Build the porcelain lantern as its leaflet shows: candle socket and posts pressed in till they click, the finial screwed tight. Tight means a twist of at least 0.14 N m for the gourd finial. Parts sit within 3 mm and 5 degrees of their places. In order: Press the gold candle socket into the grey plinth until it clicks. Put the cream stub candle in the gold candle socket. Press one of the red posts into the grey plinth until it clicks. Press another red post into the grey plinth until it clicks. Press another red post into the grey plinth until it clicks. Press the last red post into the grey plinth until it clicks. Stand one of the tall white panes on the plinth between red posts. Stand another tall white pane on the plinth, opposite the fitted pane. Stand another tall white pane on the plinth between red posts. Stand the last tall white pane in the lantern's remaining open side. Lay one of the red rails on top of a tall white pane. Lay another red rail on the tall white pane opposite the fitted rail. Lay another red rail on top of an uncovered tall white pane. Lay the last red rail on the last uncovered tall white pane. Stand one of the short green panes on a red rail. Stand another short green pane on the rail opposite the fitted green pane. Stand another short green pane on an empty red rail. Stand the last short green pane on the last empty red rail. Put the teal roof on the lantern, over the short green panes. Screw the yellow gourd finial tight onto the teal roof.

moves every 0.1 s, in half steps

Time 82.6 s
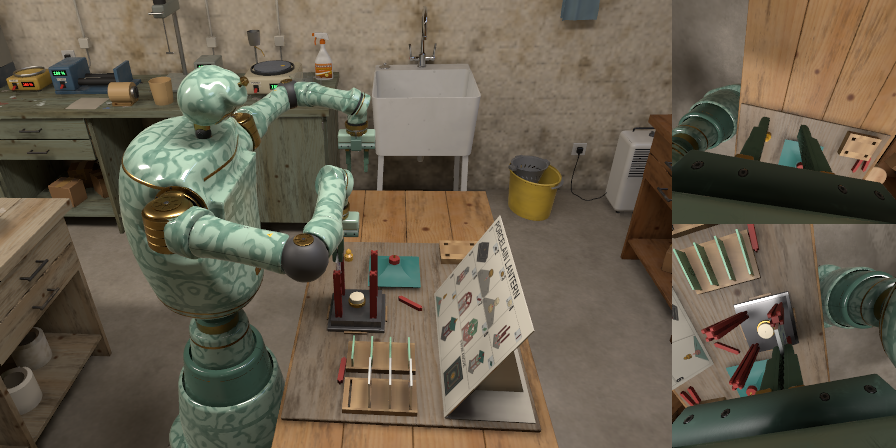C533 R491714533500600500400500508003e478659462 L506701636500600500600500492040e452653684

R500566500e496558501
R498564500e494554501
R498558498
R498550498
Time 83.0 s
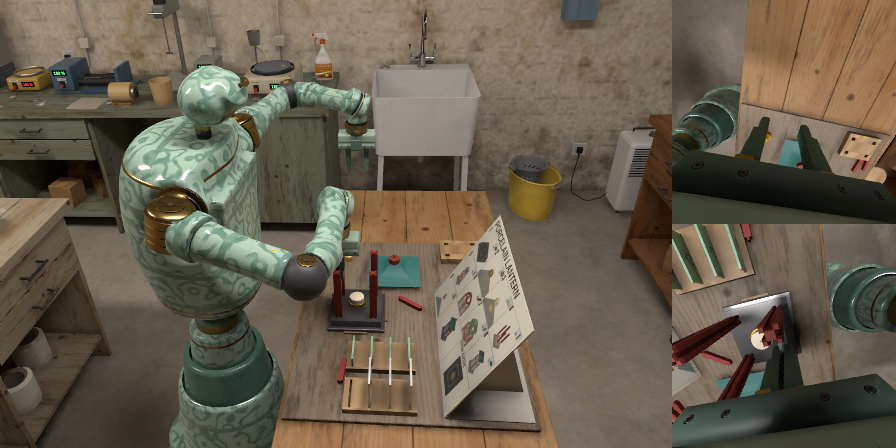C533 R491727533500600500400500508003e477671462 L506701636500600500600500492040e452653684

R498536498
R498520500
R498508500
hold
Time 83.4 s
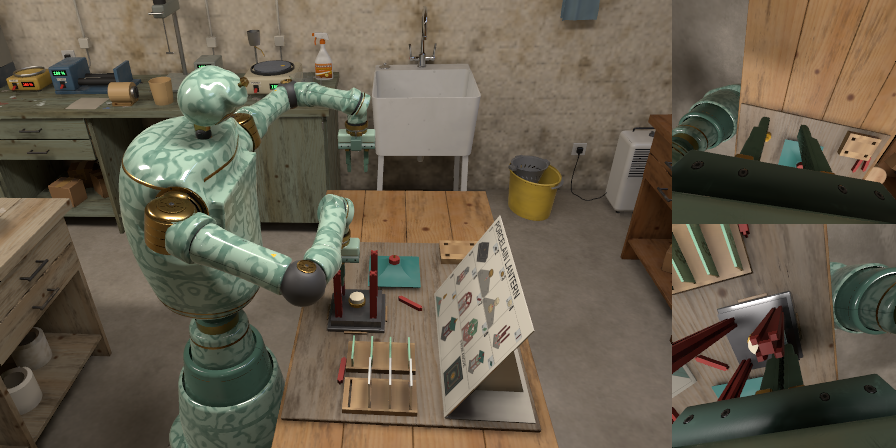C533 R491731533500600500400500508003e476674462 L506701636500600500600500492040e452653684

hold
R498500500
R498498500500500500519
hold
R500498500
hold
R500496500
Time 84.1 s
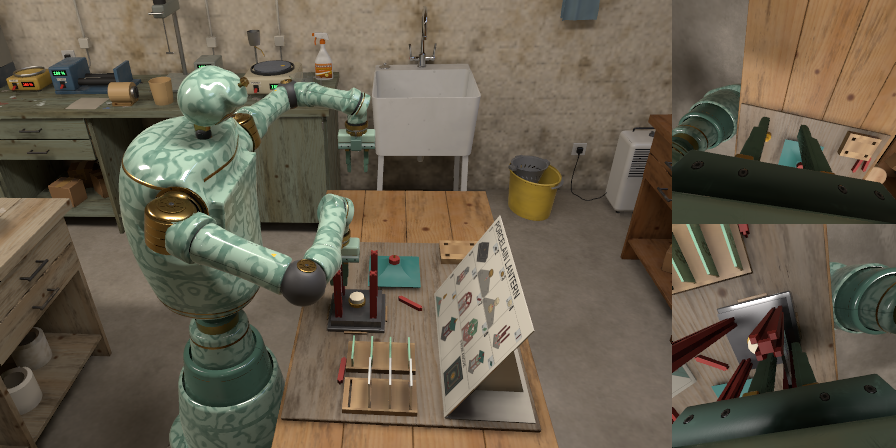C533 R491731533500600500400500508022e476674462 L506701636500600500600500492040e452653684

R500478500
R500456500
R500428498
R501408494
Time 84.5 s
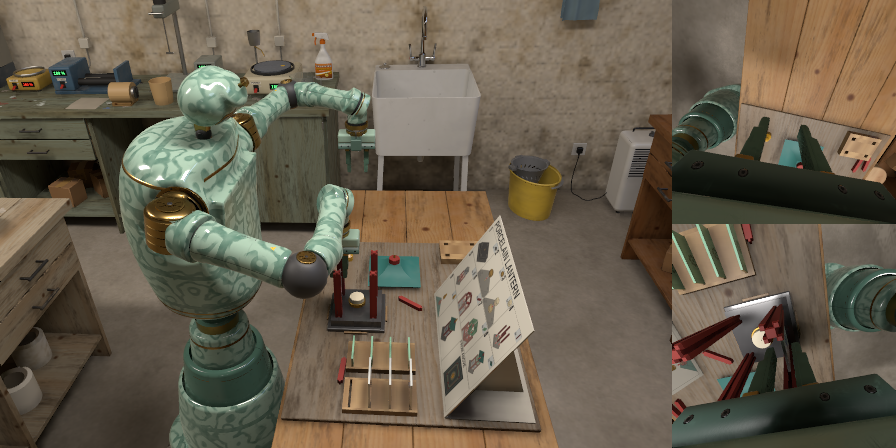C533 R491722533500600500400500508022e478667462 L506701636500600500600500492040e452653684

R506414468e493442471
R514436436
R520472411
R524502398
